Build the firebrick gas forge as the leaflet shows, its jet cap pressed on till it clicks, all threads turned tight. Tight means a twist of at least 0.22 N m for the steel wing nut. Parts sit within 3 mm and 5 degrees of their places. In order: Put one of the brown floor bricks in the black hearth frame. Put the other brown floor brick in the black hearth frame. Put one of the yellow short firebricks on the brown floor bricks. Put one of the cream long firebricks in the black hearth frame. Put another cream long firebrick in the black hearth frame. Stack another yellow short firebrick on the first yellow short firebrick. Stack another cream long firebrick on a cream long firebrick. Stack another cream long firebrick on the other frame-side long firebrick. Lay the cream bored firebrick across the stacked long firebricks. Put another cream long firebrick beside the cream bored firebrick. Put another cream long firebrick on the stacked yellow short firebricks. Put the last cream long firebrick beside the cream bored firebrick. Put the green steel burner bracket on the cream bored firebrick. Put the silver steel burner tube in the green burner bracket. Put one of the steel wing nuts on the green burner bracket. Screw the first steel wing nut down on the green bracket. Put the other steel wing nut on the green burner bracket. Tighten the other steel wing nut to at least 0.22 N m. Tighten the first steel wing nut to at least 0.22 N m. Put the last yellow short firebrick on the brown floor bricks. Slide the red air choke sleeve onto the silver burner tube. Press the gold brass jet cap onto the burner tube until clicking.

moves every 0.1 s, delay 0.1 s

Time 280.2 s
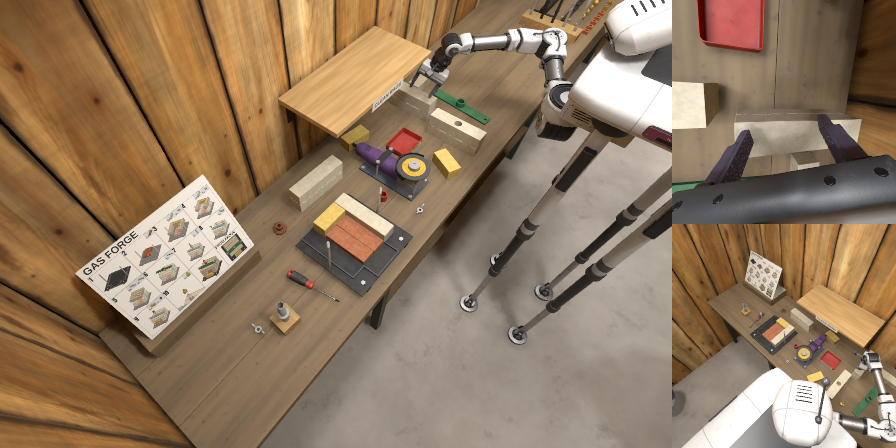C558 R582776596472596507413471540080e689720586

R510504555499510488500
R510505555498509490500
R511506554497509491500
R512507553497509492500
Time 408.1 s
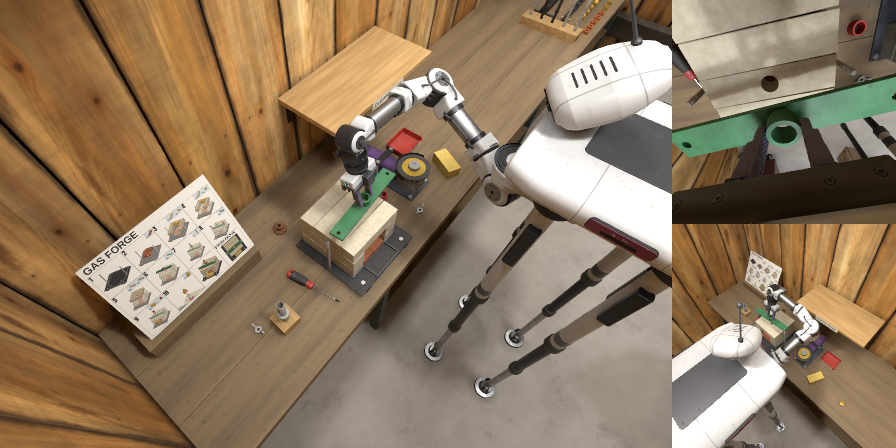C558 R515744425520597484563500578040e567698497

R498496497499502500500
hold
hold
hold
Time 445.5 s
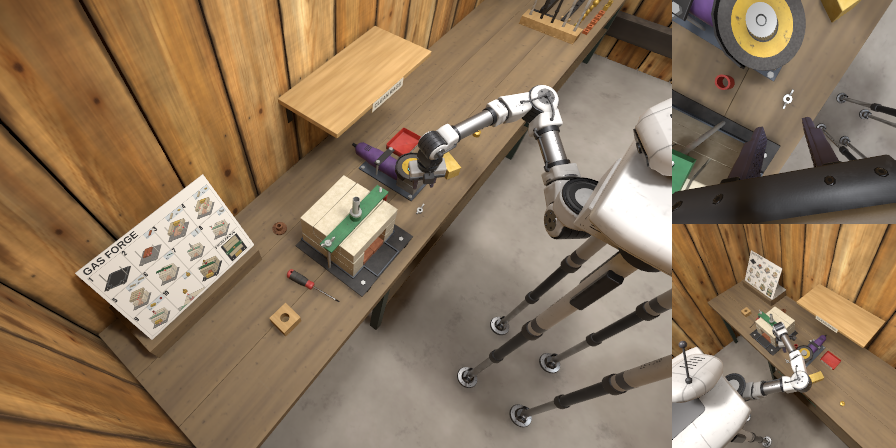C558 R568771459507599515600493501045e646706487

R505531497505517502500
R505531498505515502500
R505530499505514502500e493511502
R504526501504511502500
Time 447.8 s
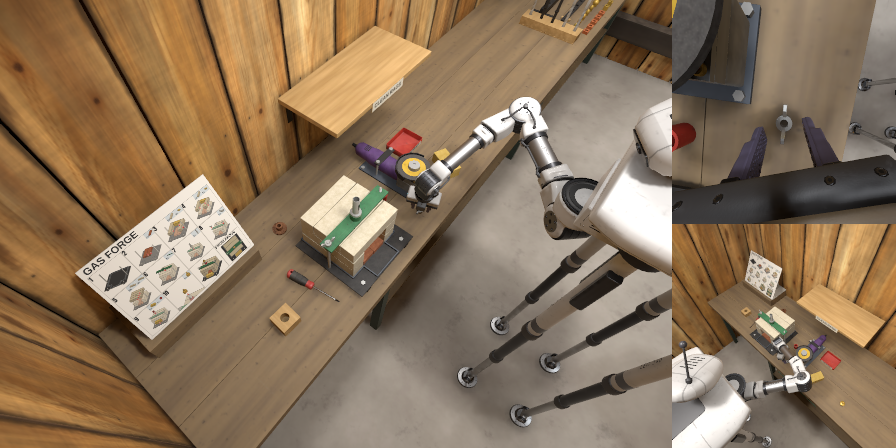C558 R572807462508597524595500467045e641720490

R501511503
hold
hold
R500500500501500500467
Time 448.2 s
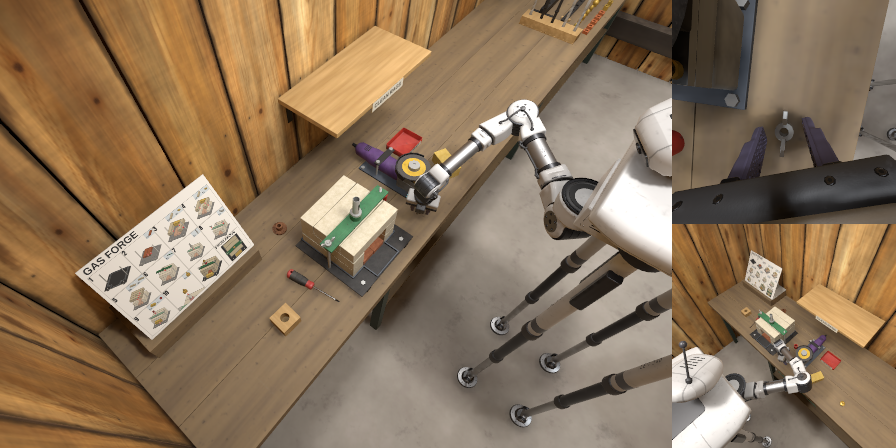C558 R572810463508597524595500467045e641721490

hold
hold
hold
hold
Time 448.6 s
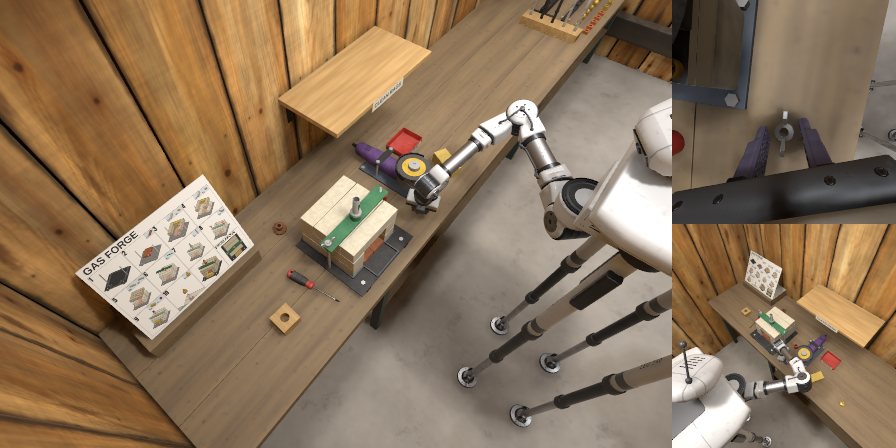C558 R572810463508596525595500467022e641721490

hold
hold
hold
R500491500
R499481500499500500490
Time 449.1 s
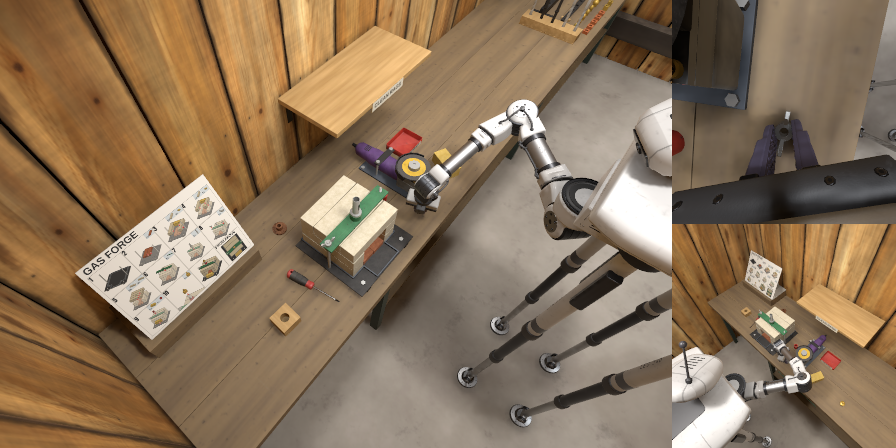C558 R572809463508596525595500467020e641721490

R496467499499496500500
R491455498499491499500
R484446496499486499500
R477443494498483500500
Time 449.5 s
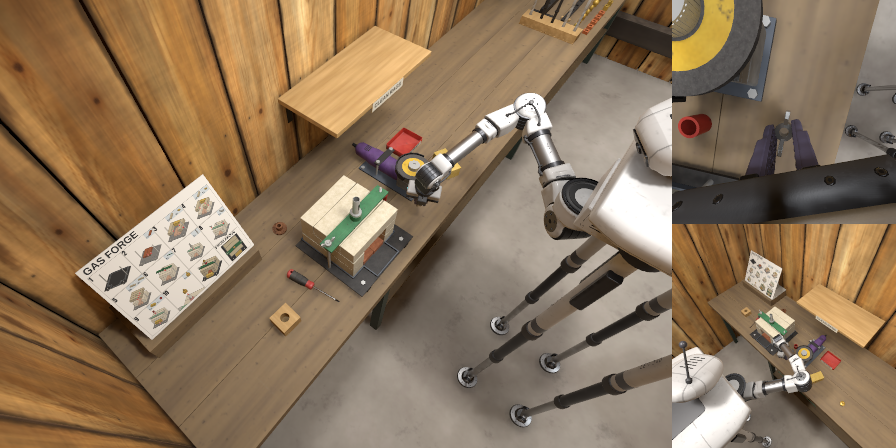C558 R569791462506597524598499479020e642711488

R470444492498479500500
R465447491499476500500
R459451489499473501500
R455456488500470501500
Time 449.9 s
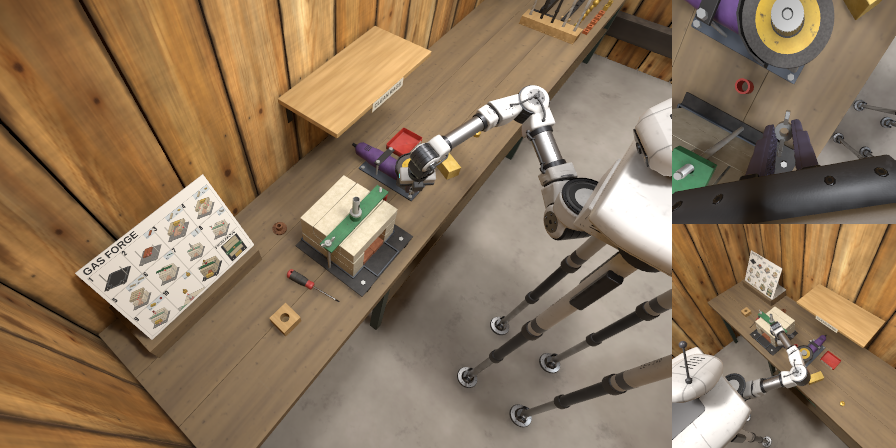C558 R554768457497597522599500514020e636703484

R454465488501469501500
R456474489501470501500
R466484491502475502500
R477491494502481502500
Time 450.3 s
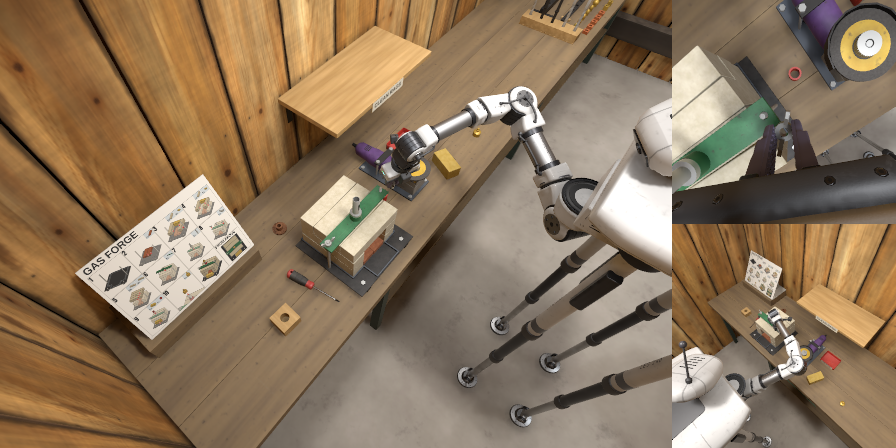C558 R536756452487597521585500553020e625701480

R489496497501489501500e494505500
hold
hold
hold
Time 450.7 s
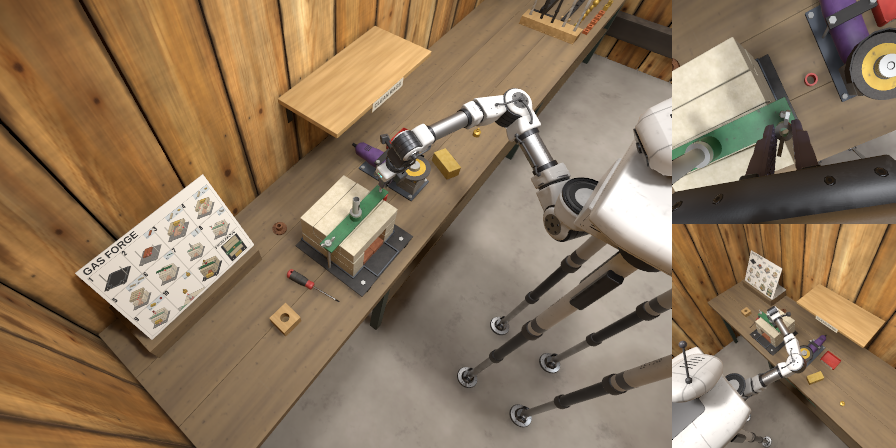C558 R534755452484597520579500561020e624703480

R500500500
hold
R498502503
R494504508501499499500
R493508509
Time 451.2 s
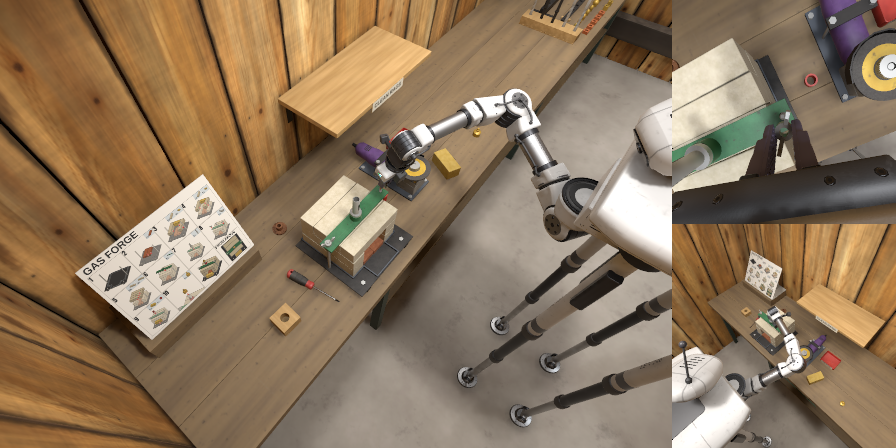C558 R532756453485597520579500562020e623703480

R496511505
R500512501
R501511500
R500512500
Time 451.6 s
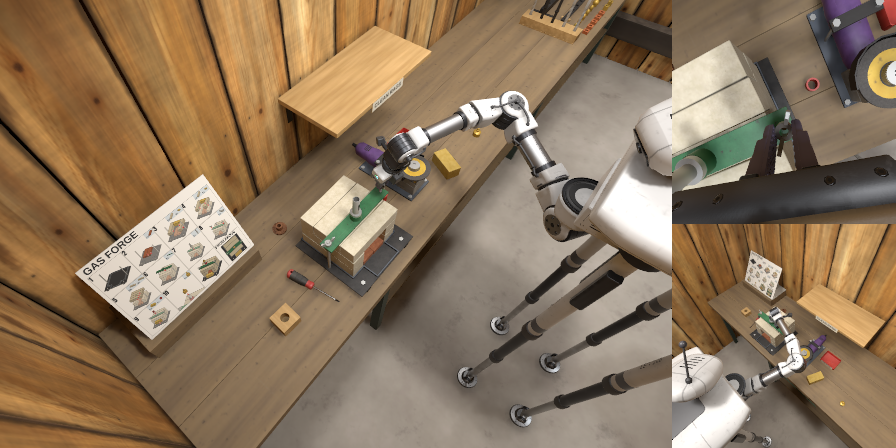C558 R532761454485597521579499562020e622705480

R500513500
R500510500
R500508500
hold
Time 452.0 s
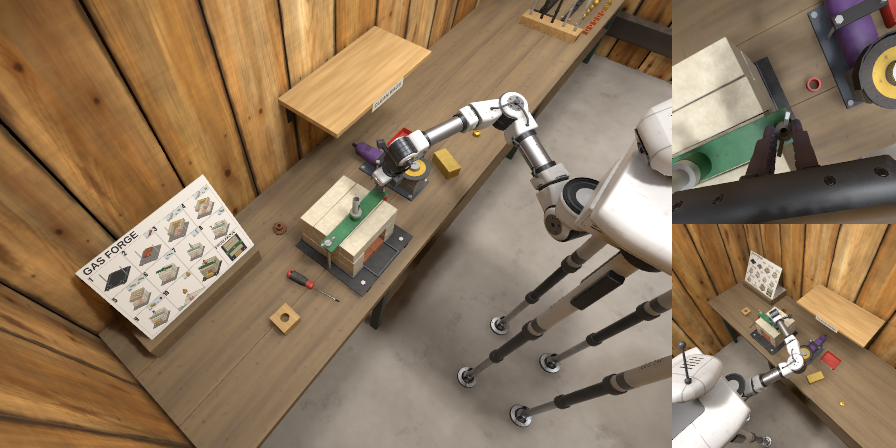C558 R531763454484596521579500562020e622706480

hold
R499503500
R499499499
R499498499
R499499500
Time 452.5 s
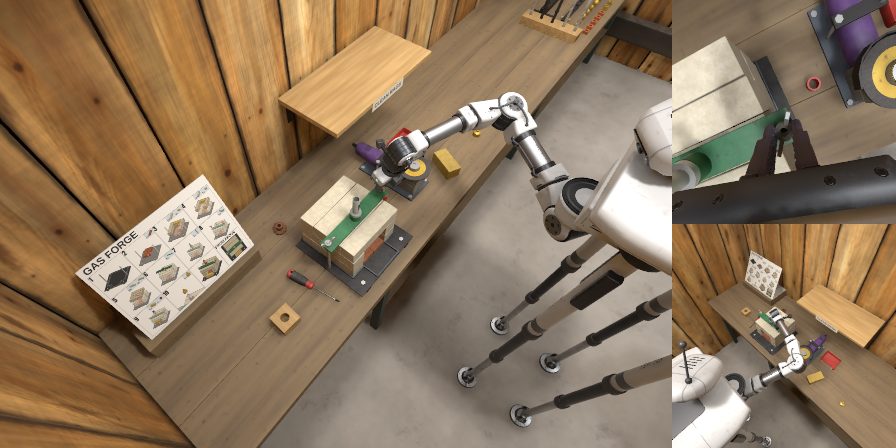C558 R531763454485597521579499562020e622706480

R500502500
R500505500
R500506500
R500505500
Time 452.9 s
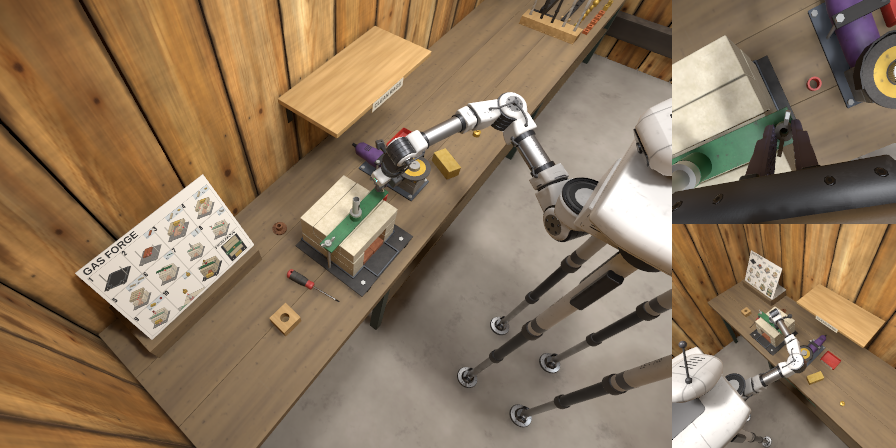C558 R531764454485597521579499562020e622707480

hold
hold
R500500500500500500537
hold
hold
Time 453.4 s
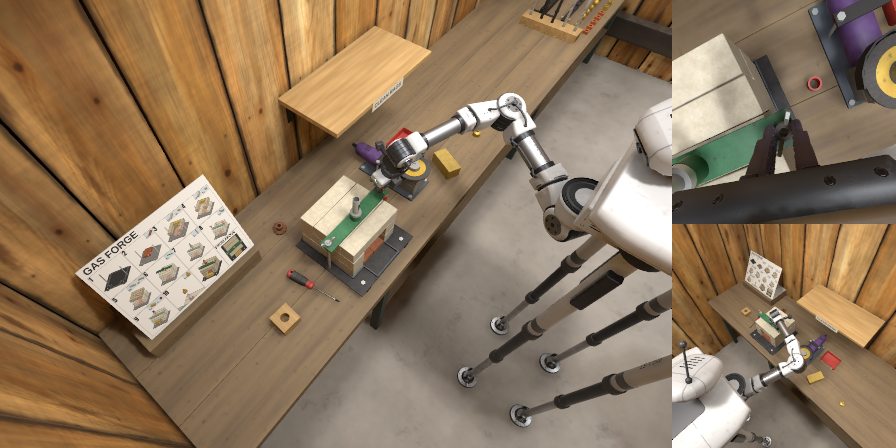C558 R531765454485597521579499562020e622707480

hold
hold
hold
R501500500499500499500
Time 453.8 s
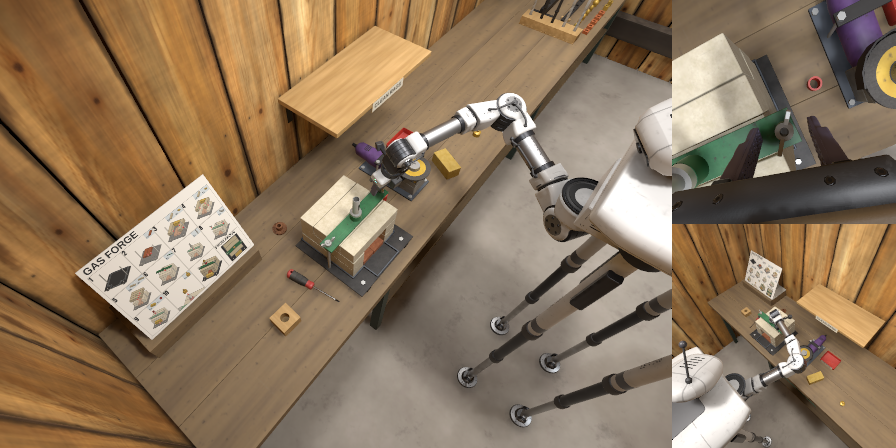C558 R531765454485597521579499562057e622707480

R503499501494500496500
R505498502488500493500
R507498503486500491500
R507499503487500491500
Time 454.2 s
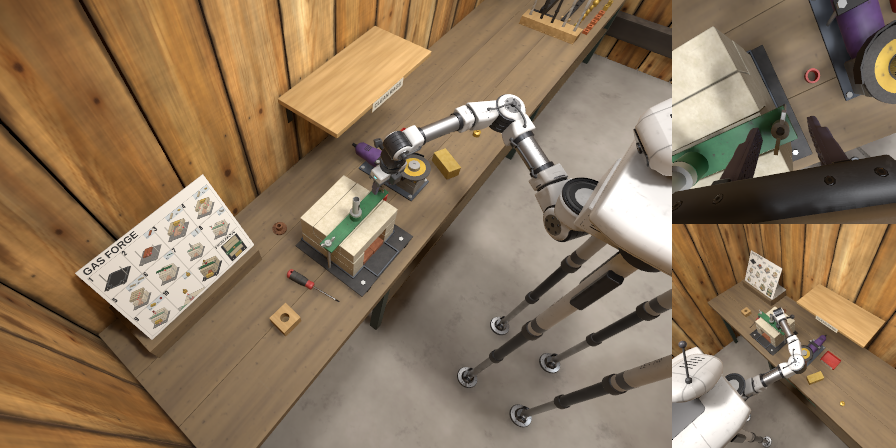C558 R533764455494600507579501562057e622710481

R504499501491500494500
hold
hold
hold
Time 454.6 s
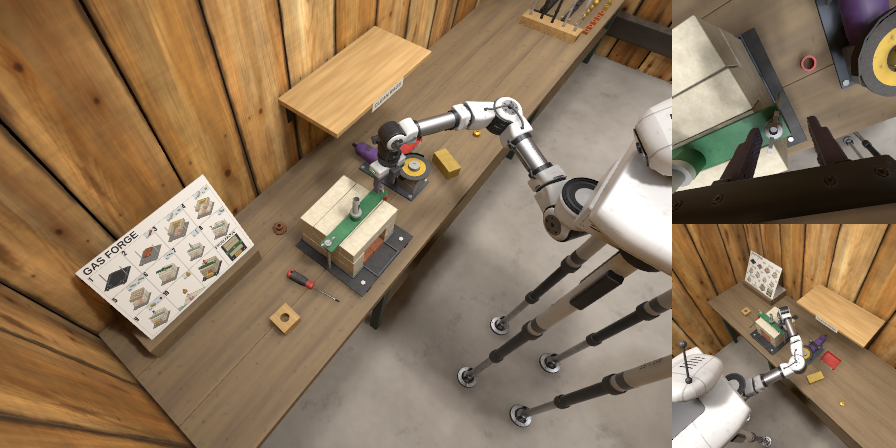C558 R534764455499600499579501562057e621712481

R492500512
R488500523
R499501525
R514501522
